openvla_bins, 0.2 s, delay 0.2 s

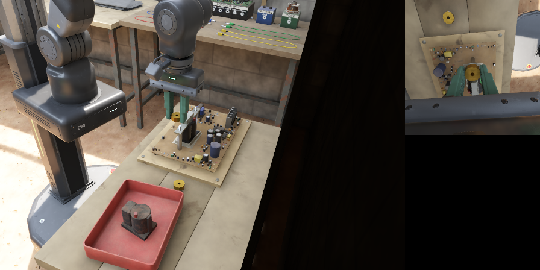R -62 -47 720, -6 80 59, -93 -26 26, 25. Camera 1375, 6 -80 -59

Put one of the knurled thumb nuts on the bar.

128 128 129 128 128 128 47
